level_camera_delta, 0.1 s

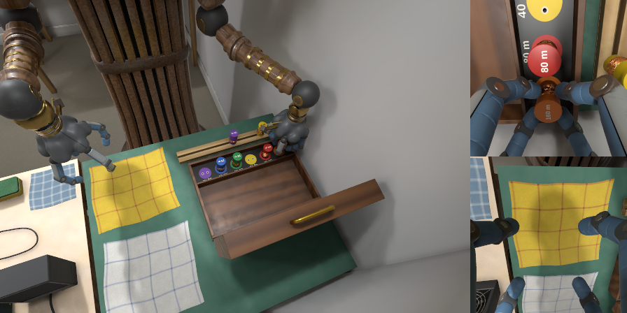R -368 721 371, 13 99 5, 91 -10 -41, 111, tips 0 -65 179, 65 0 179, 0 66 179, -65 0 179. L 261 844 535, 0 100 -1, -90 0 44, 33, tips 0 26 177, 26 -1 178, 0 -27 178, -26 0 178. Camera 922, 8 87 49, 100 -9 0

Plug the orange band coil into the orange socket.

R500500500500500500501t500500500i500500500m500500500r500500500 L497470504500500500521t500510501i513501500m500489501r489500501
